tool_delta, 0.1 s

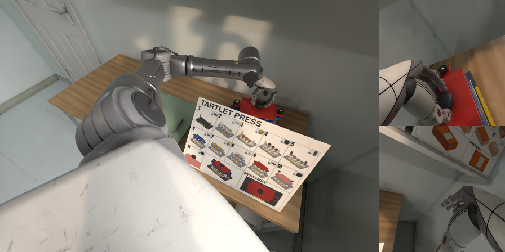R 460 111 166, 0 100 0, 84 0 54, 104, tips 9 -10 133, 25 112 135, 7 113 135, -11 113 131. L 331 525 529, 0 100 0, -100 0 8, 33, tips 15 -26 134, 26 -75 135, 7 -76 135, -11 -46 60. Base. Head 58 53. Camera 653, 0 80 60, 100 0 0

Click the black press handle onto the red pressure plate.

R499500500500500500500r500500500 L501500508500500500485t500472491i498514496m500514495r500500500 B500500500
